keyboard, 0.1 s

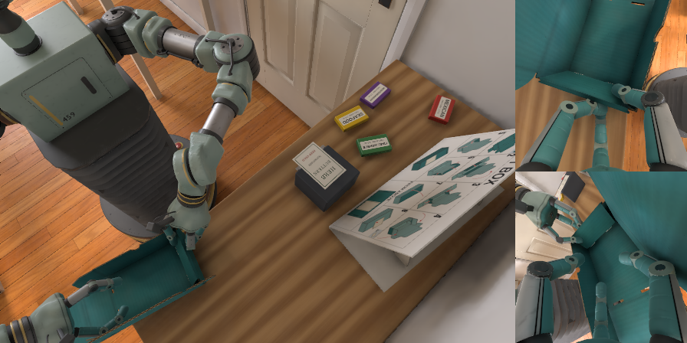R -360 712 56, 69 55 47, -33 82 -47, 58, tips 0 -36 146, 34 19 146, -31 18 147. L -228 752 168, -28 84 -45, -94 -15 31, 22, tips 0 27 147, -10 -4 133, -17 -11 147. Base. Camera 804, -7 90 43, 100 7 0

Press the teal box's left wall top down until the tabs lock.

R> x1 L> d1 f1 i1 q3 z13 thumb 0 2 -1 index 11 -4 2 middle -1 -1 0
